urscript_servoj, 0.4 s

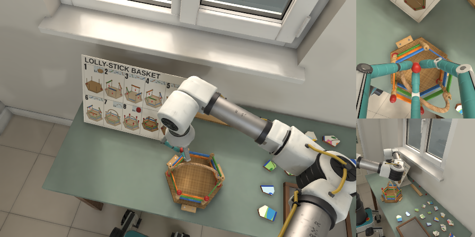R joints 74 28 -85 108 -111 95 -24, 423 -23 175, 9 -9 -99, 23 -97 10, 12, tips 0 -12 199, 12 7 199, -10 6 199. Torso joints 412. Base. Camera 115 -76 972, 46 12 -88, 36 -93 6
servoj([1.2905, 0.4801, -1.4920, 1.8893, -1.9444, 1.6668, -0.4227])
rq_move(237)
set_thumb([0.000, -0.012, 0.199])
set_index([0.012, 0.007, 0.199])
set_middle([-0.010, 0.006, 0.199])
set_torso([0.412])
set_base([0.000, 0.000, 0.0000])

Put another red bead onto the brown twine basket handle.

servoj([1.2232, 0.4208, -1.5364, 1.9477, -2.0054, 1.6801, -0.2292])
rq_move(255)
set_thumb([0.000, -0.002, 0.196])
set_index([-0.004, -0.002, 0.193])
set_middle([0.004, -0.001, 0.193])
set_base([0.000, 0.000, 0.0001])
